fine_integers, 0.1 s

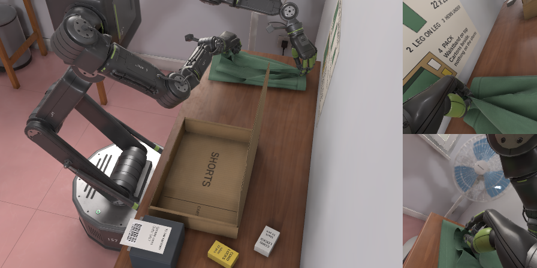R 376 320 35, 14 39 -91, 31 86 41, 0, tips 19 44 122, 26 58 126, 4 58 125, -12 52 122, -28 53 109. L 664 257 31, 7 -7 -99, -69 72 -10, 0, tips 12 -52 119, 19 -61 127, 2 -58 125, -12 -51 122, -27 -53 109. Base. Camera 552 -1055 1041, -14 67 -73, 98 20 0
37645,31992,3517,5225,29611,6420,0,1861,4357,12219,2650,5800,12595,385,5794,12526,-1230,5169,12203,-2806,5311,10932,66378,25748,3114,-11500,28729,-1395,0,1202,-5243,11887,1922,-6077,12665,182,-5787,12539,-1227,-5073,12150,-2735,-5279,10939,0,0,0

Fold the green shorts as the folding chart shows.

37502,31266,4428,5216,29618,6282,0,1967,7143,10614,1982,3858,11710,455,4791,12046,-1301,5196,12133,-2794,5355,10933,66238,25166,3498,-11510,28718,-1393,0,1923,-7194,10780,1979,-3671,11642,474,-4796,12070,-1225,-5044,12140,-2728,-5275,10940,-9,-2,-1
